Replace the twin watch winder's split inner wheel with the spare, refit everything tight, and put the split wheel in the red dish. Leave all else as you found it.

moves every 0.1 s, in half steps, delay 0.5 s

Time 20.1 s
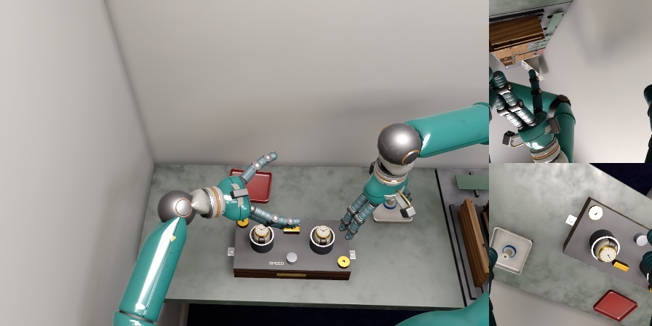C552 R558724393500600500410500456126t500425646i512574647m488574647e625688418 L511721403582547533483464592126t500575645i512425647m488426647e445715318

L465520507485496556500e539462539
L465506507490494548500e536464530
L471500506493496539500
L476496503494496531500
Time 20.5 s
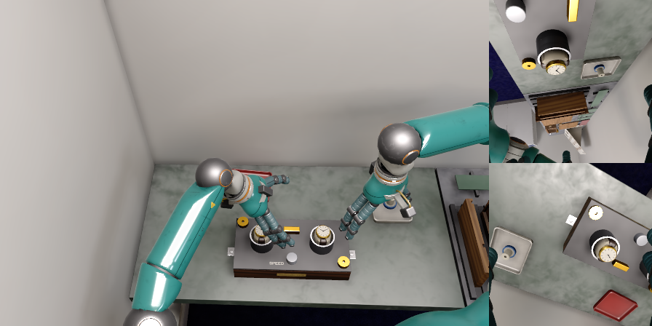C552 R559724393500600500410500455126t500425646i512574647m488574647e625688418 L510739405555583513504482598126t500575645i512425647m488426647e451708330

L484496502497496521500
L492498501499498510500
hold
L500500500
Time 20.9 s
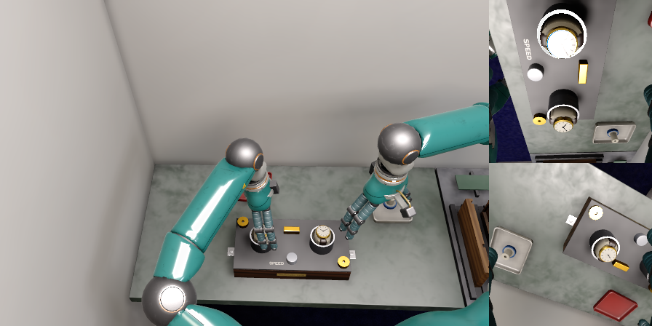C552 R559724393500600500410500455126t500425646i512574647m488574647e625688418 L502744406517599503507496600126t500575645i512425647m488426647e459700339

hold
hold
R489510506500480500500
R473520512500460500500
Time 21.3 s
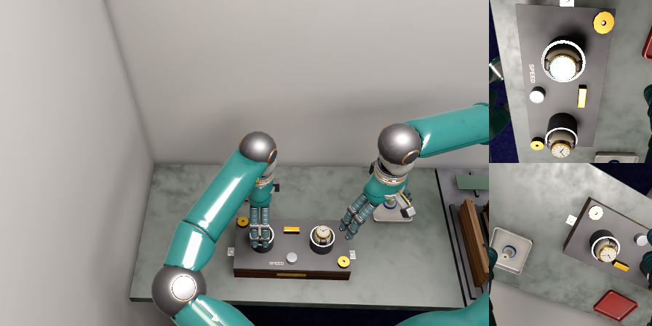C552 R559724393500600500410500455126t500425646i512574647m488574647e625688418 L498743406500600500505500600126t500575645i512425647m488426647e463697341

R456534520500444500500 L498502500498500502500
R445544525500436500500e454532516
R437550528500432500500e448536515
R433552529500432502500e443540514
R439548526500432502500e447540511
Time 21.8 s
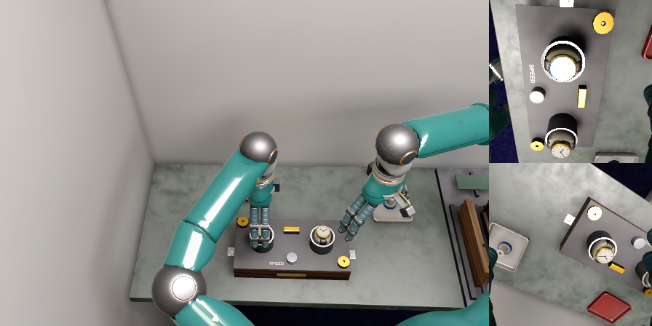C552 R557725394500600500415500447126t500425646i512574647m488574647e624689418 L498743406500600500505500600126t500575645i512425647m488426647e463697341

R449540523500434502500e457536508
R462530517500446502500e468526504
R473522512500462500500
R487510506500480500500
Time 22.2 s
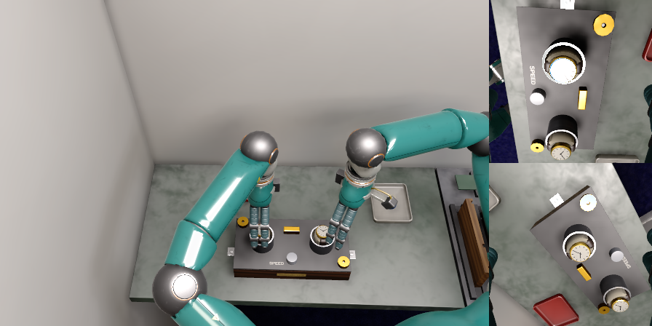C552 R543736401500600500454500411126t500425646i512574647m488574647e611698423 L498743406499600500505500600126t500575645i512425647m488426647e463697342

hold
R500500500
hold
R500502500t500504500i500496500m500496500 Lt500496500i500505500m500504500
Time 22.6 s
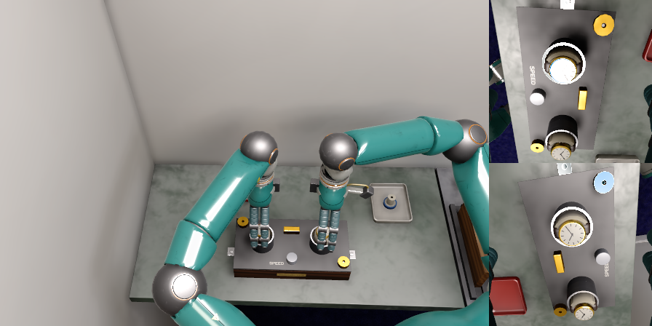C552 R535743404500600499489499401126t500425646i512574647m488574647e605703424 L498744406499600500505501600126t500575645i512425647m488426647e463697342

R502508500t500512500i500488500m500488500 L501508496t500488500i500513500m500512500
R504520497i500489500m500489500 L503520494t500488500m500512500
R504532497t500510499i500490499m500490499 L501532492t500490500i500511500m500511500
R502542498t500507499i500490499m500490499 L501542494t500493500i500511500m500511500
R500550498t500506500i500489500m500489500 L501552494t500495500i500511500m500511500
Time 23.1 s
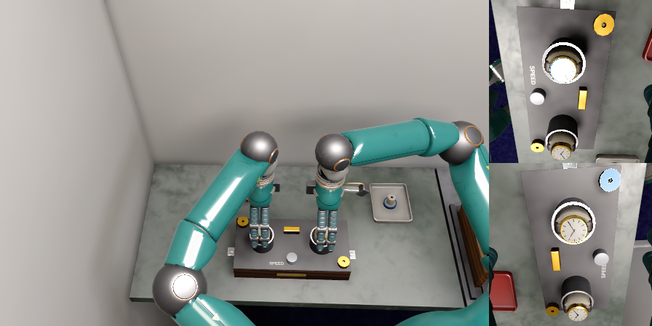C552 R534744405500600499495499400126t500425646i512573647m488573647e603704424 L498744406499600500505501600126t500575645i512426647m488426647e463697342

R500556498t500506500i500488500m500488500 L502558498t500495500i500511500m500511500
R500554500t500507500i500489500m500489500 L500556500500500498500t500494500i500510500m500511500
R500550500t500508500i500495500m500495500 L500550500t500492500i500504500m500504500e492514499
R500542500502498502500t500508500i500496500m500496500 L500542498t500491500i500504500m500504500
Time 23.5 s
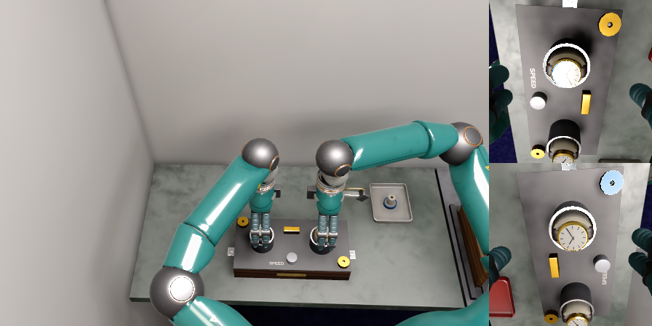C552 R534750404500600500494500400100t500440645i512557647m488557647e604708425 L498750405499600500505501600100t500560646i512443647m488443647e461699341

R502532500t500502500i500499500m500499500 L500532500502500500500t500491500
R502522500500500500500t500507500i500490499m500490499e502504502 L500522500i500509500m500509500
R500514502t500501500i500499500m500499500 L500514500t500501500i500501500m500501500
Ri500500501m500500501 L500506500t500499500
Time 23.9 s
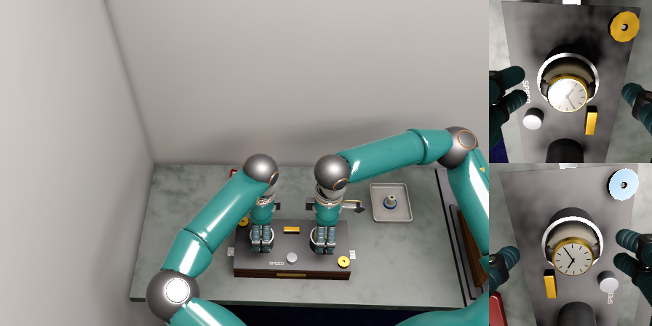C552 R534760404500600500494500400082t500447645i512545646m488545646e604712427 L498760405500600499505501600083t500554646i512454647m488454647e460703341

Rt500502500i500503501m500503501
Ri500502500m500502500
Rt500502500
Rt500504500i500496500m500496500 Lt500497500i500504500m500504500
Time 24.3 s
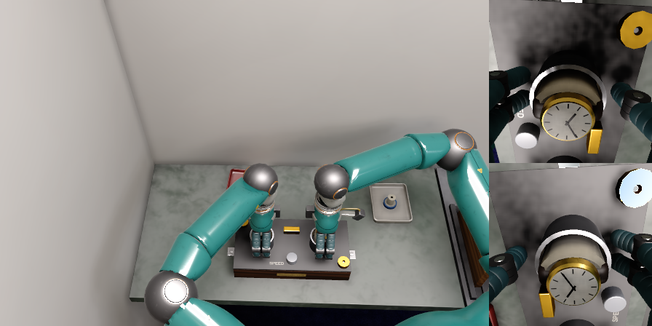C552 R535766404500600500495500400069t500454646i512540646m488540646e605716428 L498767404500600500505500600068t500545646i512459647m488460647e458705341

Rt500505500i500495500m500495500 Lt500496500i500505500m500505500
Rt500505500i500495500m500495500 Lt500496500
Rt500505500i500495500m500495500 Lt500495500i500505500m500505500
Rt500505500i500495500m500495500 Lt500495500i500505500m500505500
Rt500505500i500495500m500495500 Lt500495500i500505500m500505500
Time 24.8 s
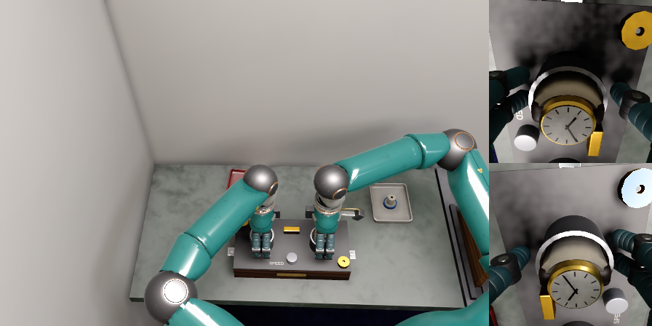C552 R535767404500600500495500400070t500456646i512543647m488543647e605716428 L498767404500600500505500600070t500544646i512457647m488457647e458705341

Rt500505500i500495500m500495500 Lt500495500i500505500m500505500
Rt500501500i500499500m500499500 Lt500494500i500501500m500505500
Rt500515497i500488498m500488498 Lt500492498i500506499m500506499
Rt500530490i500476494m500476494 Lt500476493i500519496m500518496
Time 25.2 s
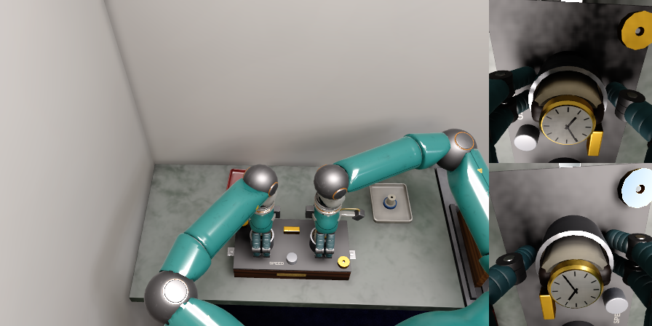C552 R535767404500600500495500400058t500462646i512537647m488537647e605716428 L498767404500600500505500600059t500539646i512463647m488463647e458705341

Rt500540482i500467489m500467489 Lt500463485i500530491m500530491
Lt500461483i500533489m500533489
Rt500539482i500466488m500466488 Lt500460482i500535488m500534488
R500498500t500538483m500465488 L500498500
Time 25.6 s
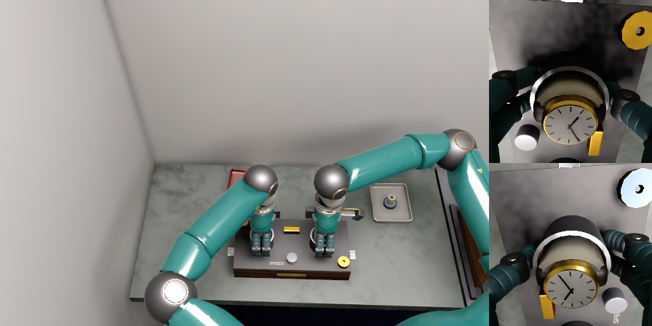C552 R534767404500600500495500400053t500465646i512535647m488535647e605716428 L498767404500600500505500600052t500535646i512465647m488466647e458705341

R500496500 L500496500
R500492500 L500492500t500461483
R500490500 L500490500
R500490500 L500490500
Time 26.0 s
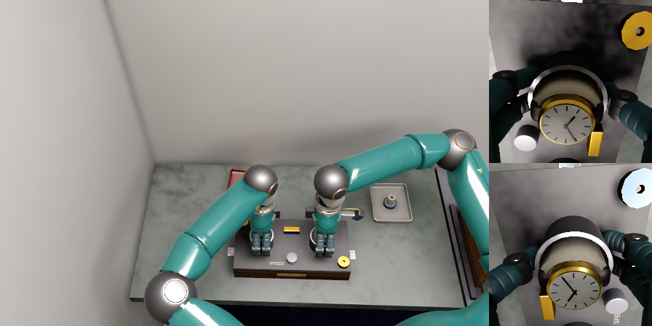C552 R535767404500600500495500400049t500468645i512534647m488534647e605716428 L498767404500600500505500600049t500532645i512466647m488467647e458705341

R500488500 L500486500
R500484500 L500484500
R500478498 L500478500
R500468498 L500466500
R500460502 L498456498
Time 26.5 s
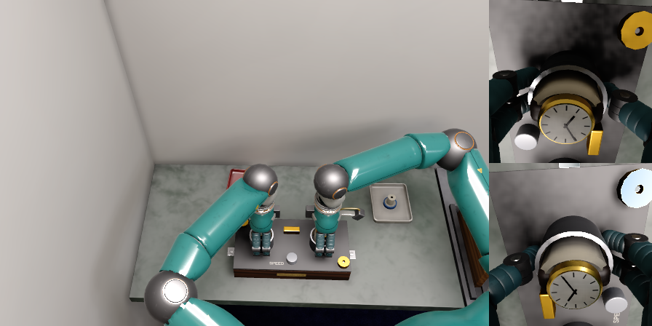C552 R535766404500600500495500400049t500468645i512534647m488534647e605716428 L498767404500600500505500600048t500532645i512466647m488467647e458705341

R508464511 L485462492
R514462526 L466464486
R525472551 L440476476
R536488572 L419496464
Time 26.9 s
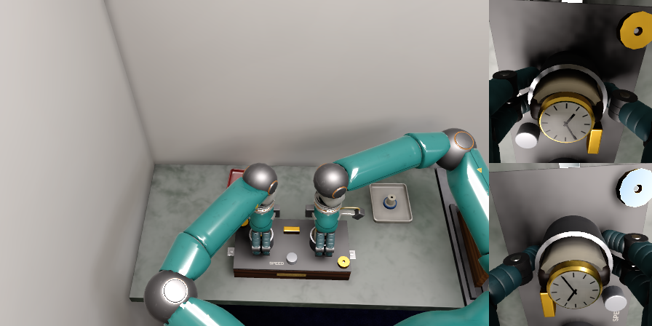C552 R534764404500600500495500400049t500468645i512534647m488534647e605714428 L498765405500600500505500600048t500532645i512466647m488467647e459704341

R542502585e556508511 L406514462e466512440
R542508589e554506509 L408522464
R542518587 L428538471
R539530580 L451556478
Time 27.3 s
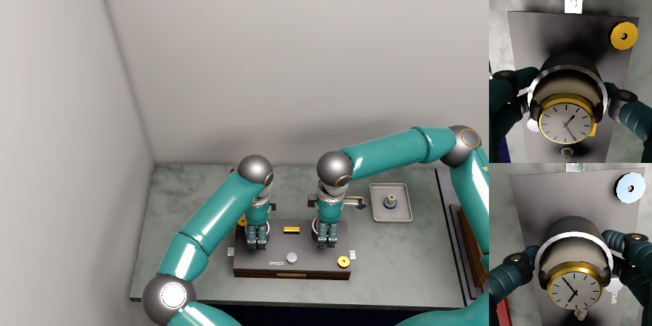C552 R536756408499600500495500400049t500468645i512534647m488534647e608711428 L493756403500600500505499600048t500532645i512466647m488467647e456702336

R531546567 L474570489
R523558551 L492572497
R517564534 L500564500
R511564519 L500550500
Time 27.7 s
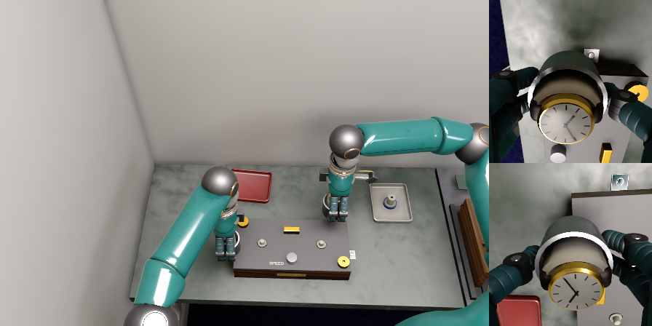C552 R544756424500600500495500400049t500468645i512534647m488534647e617713430 L476758396500600500505500600048t500532645i512466647m488467647e451705326

R505556509 L500534500
R501544504e506512501 L502520500
R500530500e504506503 L502510500
R500518498500500502500
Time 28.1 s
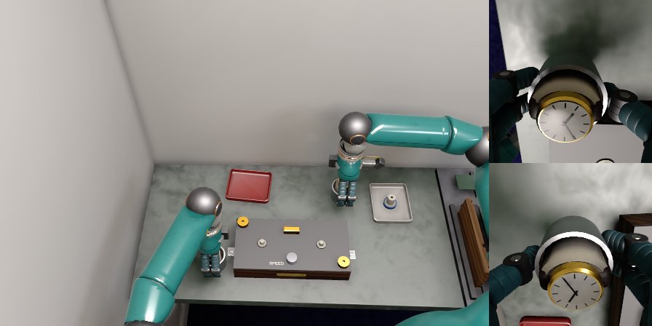C552 R551765438500600500495500400049t500468645i512534647m488534647e625719432 L469772393500600500505500600048t500532645i512466647m488467647e447711322

R500510498
hold
hold
Rt500521494i500482496m500482496 Lt500479494i500518496m500518496
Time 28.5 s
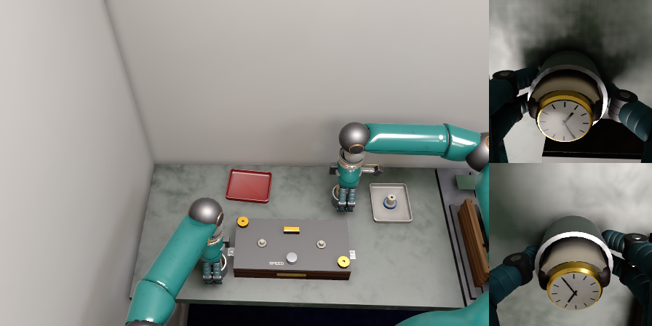C552 R553779441500600500495500400049t500468645i512534647m488534647e627725433 L469780393500600500505500600048t500532645i512466647m488467647e446714322

Rt500499500i500499500m500499500 L500502500t500499500i500501500m500501500
R500500502t500499500i500501500m500501500 L500500500t500501500i500499500m500499500
R500498502t500498500i500503500m500503500 L500498500t500502500i500498500m500498500
R500484500t500498500i500503500m500504500 L500484500t500503500i500497500m500497500
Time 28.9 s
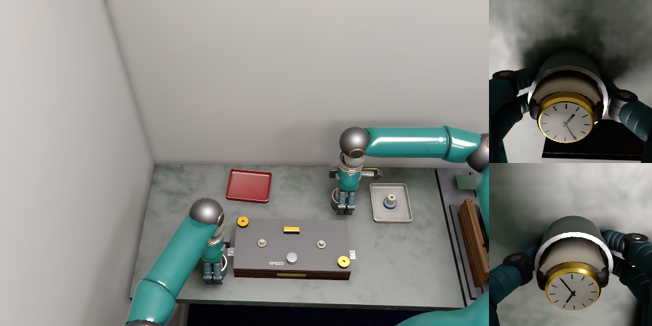C552 R553780441499600500495500400049t500468645i512534647m488534647e627725433 L469780393500600500505500600048t500532645i512466646m488467647e446714323

R500464500t500493500i500506500m500506500 L500466500t500507500i500493500m500493500
R500442500m500504500 L500446500i500494500m500494500e505478493
R500430498500502500500i500503500 L500434500500504500500i500497500m500496500e508474497
R499428492500522500500t500498501 L500432502500518500500e508476499
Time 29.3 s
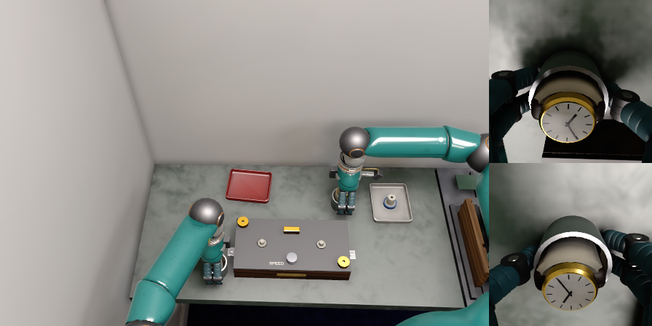C552 R553780441499600500495500400054t500465645i512536647m488536647e627725433 L470780393500600500505500600053t500535645i512465647m488465647e446714323

R498438484500546498500 L505442505500536500500
R495460462500572498500e494450487 L513460519500566500500
R492478443500594500500e498452486 L520474532500588500500
R493492430498604500500e499468490 L527488537500600500500
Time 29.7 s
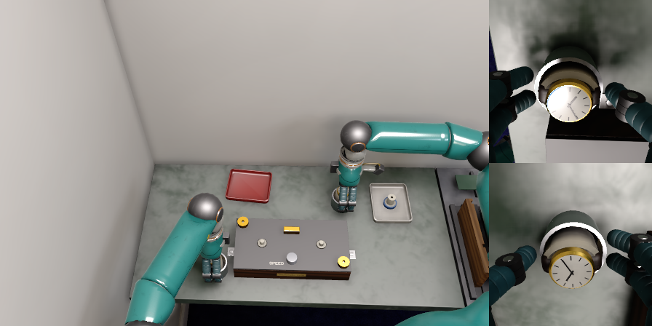C552 R553773441499600500495500400064t500460645i512540647m488541647e627723432 L469774393500600500505500600064t500541645i512459647m488460647e447711322

R494502426498606500500e495478493 L530498540500602500500
R493508428498602500500e491480493 L528506541500600500500
R493508430498598500500 L527508539500596500500
R493506430498598500500 L527506537502596500500
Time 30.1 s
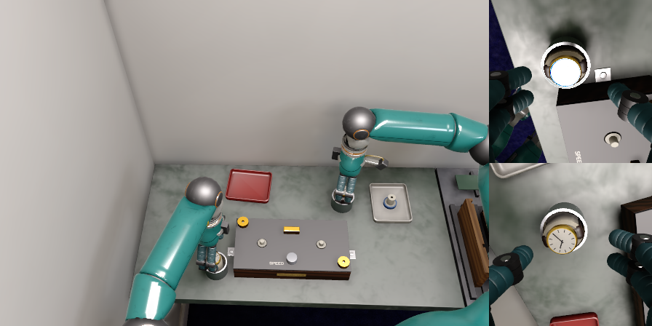C552 R552760437500600500464500407066t500458646i512541647m488541647e626714430 L471761395500600500532500595066t500542645i512459647m488459647e449708323

R493506428498602500500 L527508539502598500500e519508540
R490506427498606498500 L528508541502602500500
R492506424498610498500 L528506541500604500500
R492506426500612500500 L525506535500598500500
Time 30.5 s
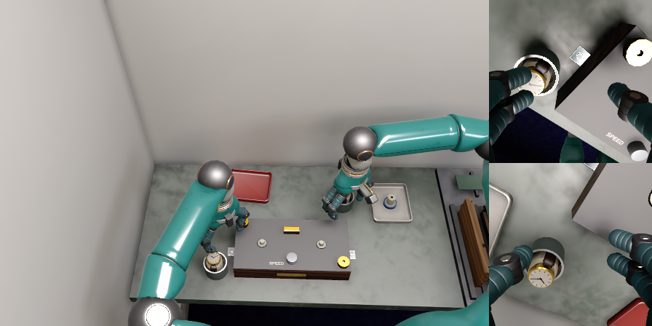C552 R551760422499600501410500457066t500458646i512541647m488541647e625708428 L476760403500600500587500549066t500542645i512459647m488459647e452708333

R494506436500610500500e475466481 L520506526502578500500
R493504448498600500500e479466481 L512502517502550500500
R495504464498580500500 L505500507500522500500
R499502478500554500500 L500500502500506500500
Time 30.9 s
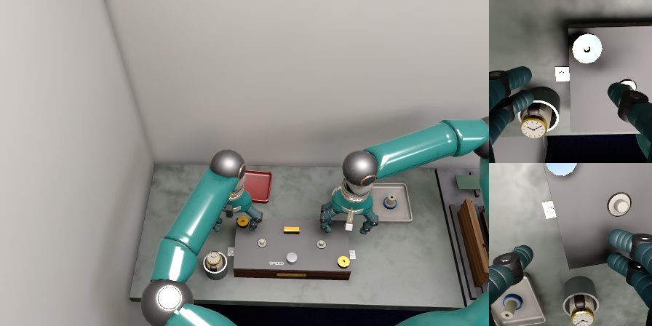C552 R549761407500600501404500529066t500458646i512541647m488541647e620704426 L482762411500600500598500478066t500542645i512459647m488459647e456711342

R499500492500526500500
R500500498
hold
hold
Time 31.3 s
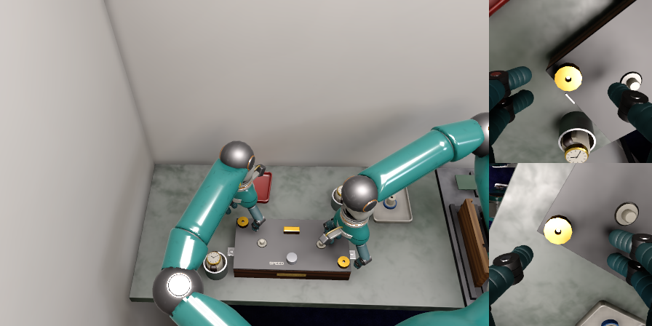C552 R547762393500600501452499588066t500458646i512541647m488541647e615697423 L487763417500600500571500429066t500542645i512459647m488459647e460713348

R500506500t500507500i500492500m500493500 L500508498t500492500i500508500m500507500
R498512500t500512500i500488500m500488500 L500514498t500488500i500512500m500512500
R498520500t500512500i500488500m500488500 L498520498t500488500i500512500m500512500
R498522498t500505500i500497500m500496500 L498522498i500507500
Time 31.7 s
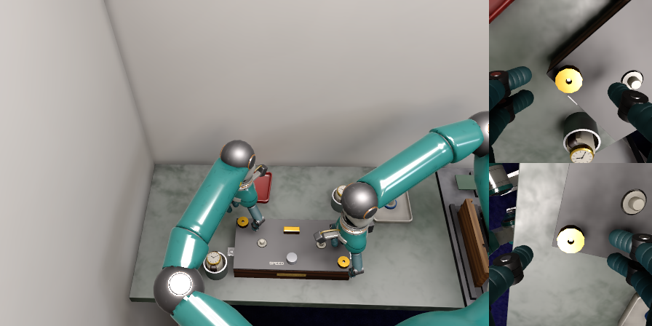C552 R546763390500600500475500597066t500458646i512541647m488541647e613695421 L487763418500600500568500427066t500542645i512459647m488459647e460713348

R500522498t500511497i500491498m500491498 L500522498t500490498i500508498m500508498
R500518500t500504500i500496500m500496500 L500520500t500497500i500503500m500504500
R500512500t500510497i500492498m500492498 L500514500t500491498i500508499m500508499
R500508500t500521492i500484495m500483495 L500510500t500480493i500517496m500517496
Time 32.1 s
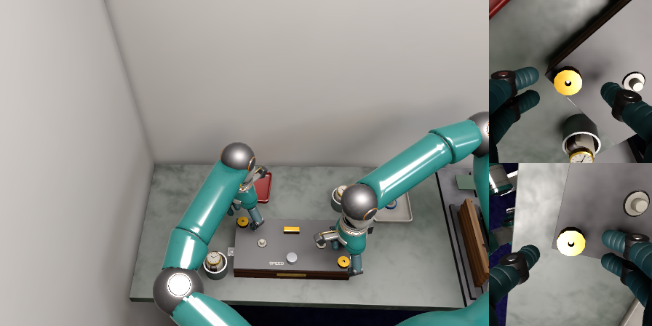C552 R546764390500600500475499597050t500466646i512533647m488533647e613695422 L487765417500600500569500427050t500534645i512467647m488467647e460714348

Rt500504500i500497500m500497500 Lt500498500i500502500m500503500
Rt500492503i500505502m500505502 Lt500507503i500497501m500496501
Rt500490504i500506503m500508503 Lt500508503
Rt500493502i500505502 Lt500508503
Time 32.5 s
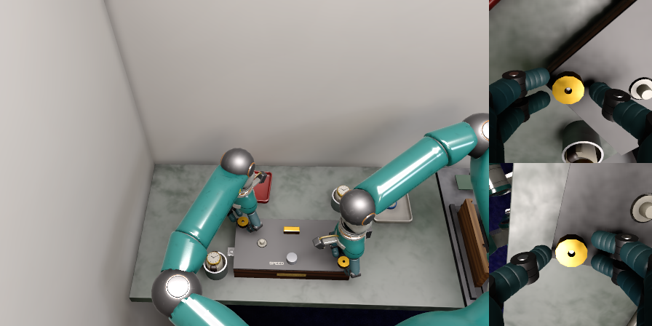C552 R546769390500600500475500597034t500475645i512526646m488526646e612697422 L486769417500600500569500427034t500525645i512474646m488475646e459716348

Rt500504500i500499501m500498501 Lt500500501i500504500m500504500
Ri500496500m500496500 L502500500t500497501i500505500
R500500500498498500500t500507499i500495500m500495500 L502498500t500496500i500505500m500505500
R500498500t500506500i500495500m500495500 L500498500500498502500t500495500i500500499m500502500
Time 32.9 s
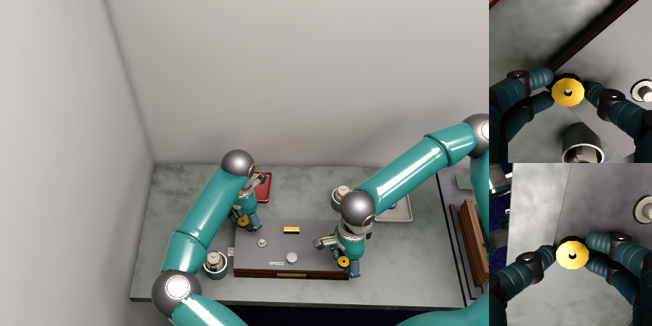C552 R546769390500600500475499597027t500477645i512522646m488521646e612698423 L486770417500600500569500427027t500521644i512477646m488477646e459716348

Rt500505500i500495500m500496500 Lt500497500m500500499
R500500500500498500500t500499500i500499500m500495500 L500498500500498500500t500486494i500512496m500511496
Rt500502499m500499500 Lt500473486i500523492m500522492
R500500500t500517493i500488496m500490496 L500498502500498500500t500471483i500523491m500523490
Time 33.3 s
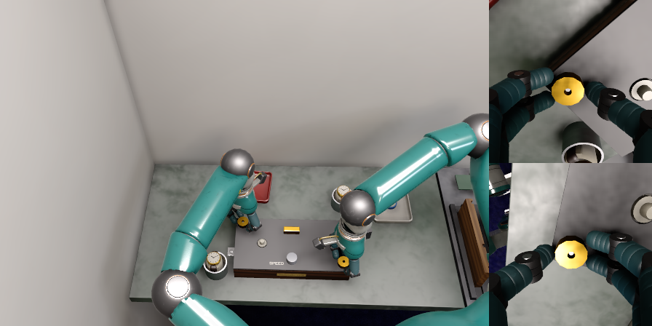C552 R546769390499600501475499597026t500478646i512521646m488521646e612698423 L486769417500600500569500427026t500521646i512477647m488479647e459716348

R500500500500498500500t500530485i500478491m500480491 Lm500522491
Ri500478491m500480491 L500498502500498500500t500468481i500524490m500524489
R500498500500498500500i500479491m500480491 Lt500466478i500527488m500527487
Rt500530483i500476489m500477489 L500498502500498500500t500466479
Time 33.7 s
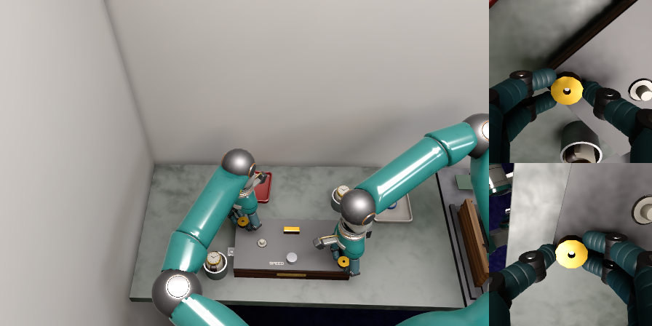C552 R546769390499600500474500596021t500480646i512519647m488517647e612698423 L486769417500600500570500428019t500517645i512481645m488482646e459716348

R500498502500496500500t500532482i500475488m500476489 L500498502500496500500
R500498502500486500500t500530484i500477489m500478490 L500496502500486500500
R500498502500472500500t500527486i500479491m500481491 L500496502500472500500e502492498
R500498502500450500500t500530483i500476489m500478489e498506502 L501498504502450500500
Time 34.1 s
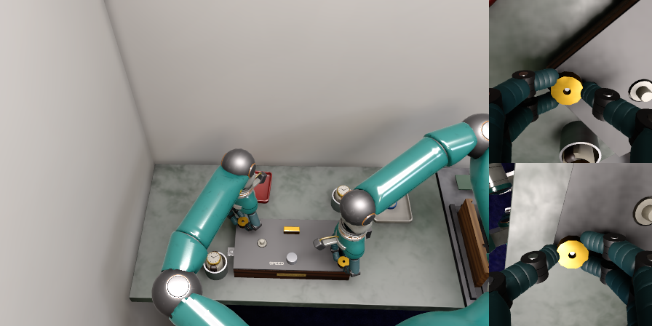C552 R546769390499600500472500596016t500483645i512516646m488515646e612698423 L486769417500600500570500429017t500516644i512482645m488483645e459716348

R500498502500428500500t500533481i500474488m500475488 L501498504502426500500
R500498502500406500500t500536477i500471485m500473486 L501496504500404500500
R500498502500388500500t500532482i500475488m500476489e499524510 L501498504500386500500e504486501
R500498502500380500500t500528485i500478490m500479491 L499498504500378500500
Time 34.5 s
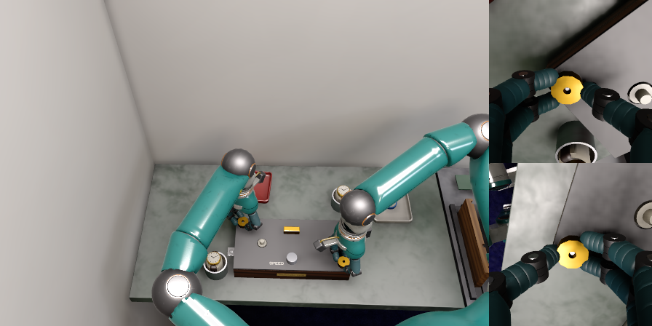C552 R546769390500600500465500594016t500483645i512516646m488515646e612698423 L486769417499600499575500434016t500516644i512482645m488484645e459716348

R500498502500380500500t500531482i500475488m500477489e499522510 L499496504500376500500
R500498502500380500500t500531483 L497496504500376500500
R500498502500378500500t500528485i500478490m500479490 L496498503500378500500
R498498502500378500500t500530484i500476489m500477489e497524508 L494498501500378500500e504486497
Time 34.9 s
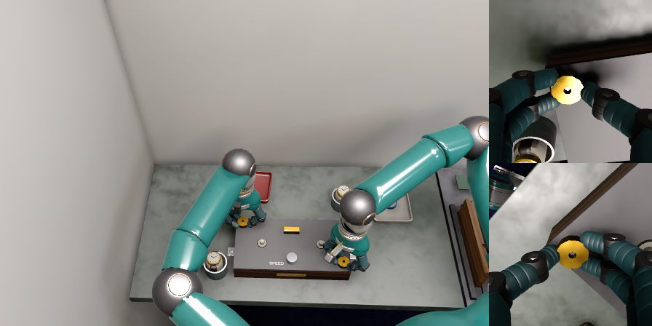C552 R546769390500600500420500559015t500483645i512516646m488515646e612702425 L487769417500600500599500486016t500516644i512482645m488484645e459714348

R498498502500378500500 L494496501500376502500
R498498500500380500500t500533481i500473487m500475487e497520506 L494496499500376502500
R498498500500380500500t500535478i500471485m500472485 L494498499500376500500
R498498500500378500500t500533480i500472486m500474487 L496498497500376500500e505480495
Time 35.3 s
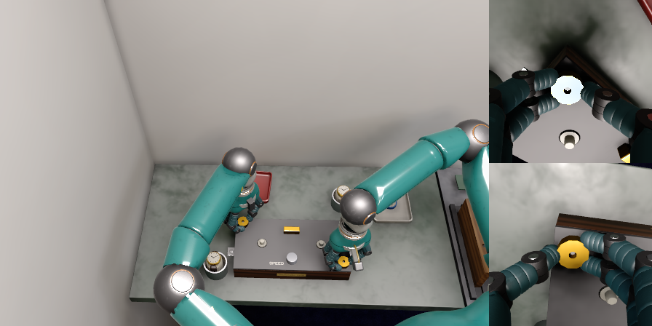C552 R546769390500600500406500465016t500483645i512516646m488515646e611709427 L487769418500600500565500576016t500516644i512482645m488484645e460712348

R498498500500378502500t500528485i500476489m500478490 L496496497500378500500
R500498500500380502500t500526487i500479491m500480491e497520504 L497496494500378500500
R500498500502380502500t500529485i500476489m500477489 L497498494500376500500
R500498498502380500500t500532482i500473487m500474487e492518503 L499498494498376500500
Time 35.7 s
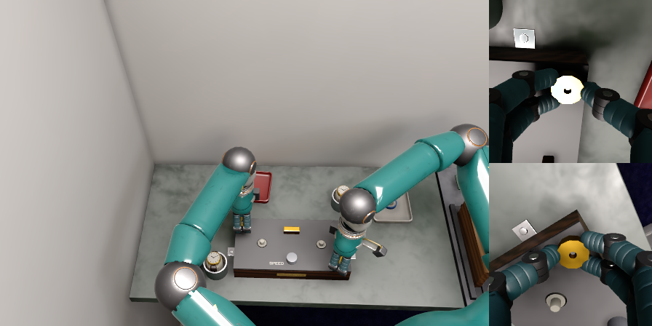C552 R546769391500600500468500405015t500484645i512516646m488515646e610714429 L486769418500600500481500598016t500516644i512482645m488484645e461709348

R500498498500378500500t500535479i500470485m500471485 L499498494498376500500
R500498500500378500500e494518503 L501496494500376500500
R500498500500378502500 L503496494500378500500
R500498500502380502500t500532482i500473487m500474487e496516503 L503498494500378500500e512476496
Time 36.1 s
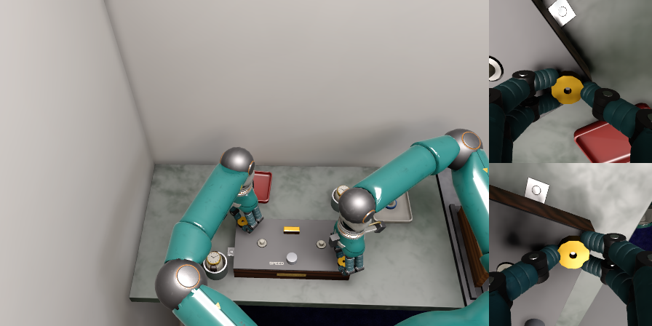C552 R546769390500600499544500410016t500484645i512517646m488516646e609718430 L486769418500600501418500557016t500516644i512482645m488484645e462706347

R502498500500388502500t500535479i500470485m500471485 L503498496498386500500
R500496500500428502500 L503496496498426500500i500528487m500525488
R500498502500472502500
L504498497500494500500
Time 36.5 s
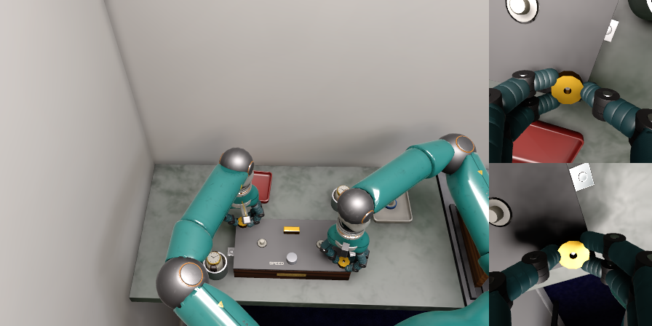C552 R545769390500600499599500489015t500484645i512516646m488515646e607723430 L485769418500600501408500461016t500516644i512482645m488484645e464702346

hold
hold
R500498502500502500500t500527486i500477490m500478490 Lt500474486i500522491m500519492
Rt500510496i500492497m500492497 L504496499500502500500t500491497i500508498m500507498
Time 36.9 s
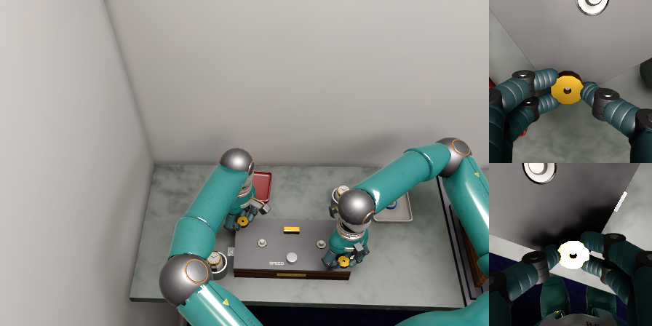C552 R545769390500600499591500541015t500484645i512516646m488515646e606726431 L485769417500600500441500419016t500516644i512482645m488484645e465699346

Rt500499500i500501500m500501500 Lt500501500i500499500m500499500
R500498502500512500500t500498500i500502500m500502500 L504498499500510500500t500502500i500498500m500498500
R500498502500552500500t500498500i500503500m500503500 L502498500500550500500t500502500i500497500m500497500
R500500502500594500500t500497500i500504500m500504500e508478499 L500500500498594500500t500502500i500496500m500497500
R500500502500616500500t500494500i500506500m500506500 L500500500498614500500t500502499i500498500m500497500
R500500502500620500500t500494500 L500502502500620500500
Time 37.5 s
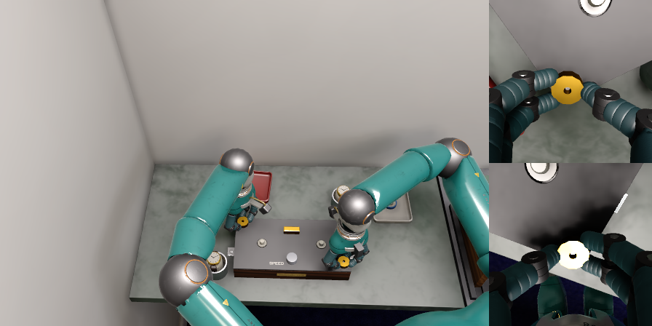C552 R546769390500600500591500542016t500483645i512517646m488516646e606726431 L485769417500600500442500419017t500517645i512482646m488483646e465699346

R500502500500622498500t500497500i500502500e506478497 L498502500500622500500t500502500
R500500500500622498500i500501500 L498500502500622500500m500499500e494514501
R502498502500622500500 L500500500500622500500t500502500i500499500m500498500
R502498502500622500500 L502498502500622500500t500502500
